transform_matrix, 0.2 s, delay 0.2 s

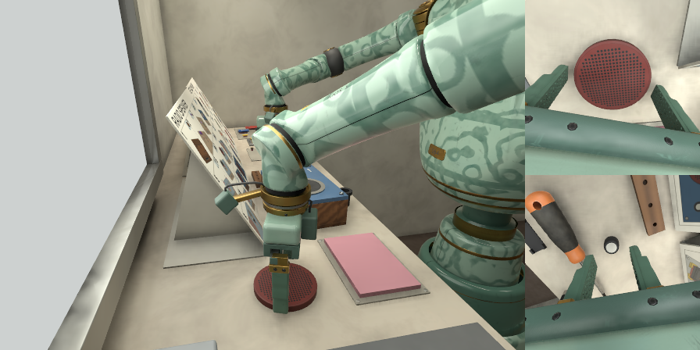R 488 -250 857, 0 0 -100, 100 -4 0, 44. L 514 247 824, 0 0 -100, -21 -98 0, 110. Base. Camera 556 629 1145, -3 -93 -37, -100 4 -3
right matrix: 0.036 0.999 -0.004 0.488 0.999 -0.036 0.001 -0.250 0.001 -0.004 -1.000 0.857; gripper: 0.044
left matrix: 0.978 -0.208 0.001 0.514 -0.208 -0.978 -0.001 0.247 0.001 0.001 -1.000 0.824; gripper: 0.110
base: 0.000 0.000 0.000

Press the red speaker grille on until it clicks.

right matrix: 0.036 0.999 -0.004 0.488 0.999 -0.036 0.002 -0.250 0.001 -0.004 -1.000 0.857
left matrix: 0.978 -0.208 0.004 0.515 -0.208 -0.978 -0.001 0.247 0.004 0.000 -1.000 0.817
